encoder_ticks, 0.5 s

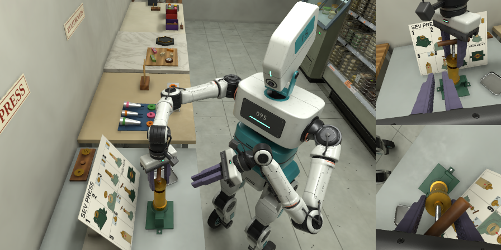R joints 90 20 -78 65 -95 101 -36, 570 -132 221, -1 0 -100, 99 -16 -1, 54. L joints 50 22 -37 125 -137 87 23, 509 2 310, 61 -55 -57, -67 -74 0, 17. Torso joints 396. Base. Camera 999 428 1103, -55 -54 -63, -73 68 5
3073,2273,1161,2790,971,3197,1640,54,2619,2295,1628,3465,494,3040,2307,17,396,0,0,2048

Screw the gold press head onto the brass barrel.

3063,2273,1157,2795,964,3185,1632,44,2619,2296,1628,3465,494,3040,2307,17,396,0,0,2048
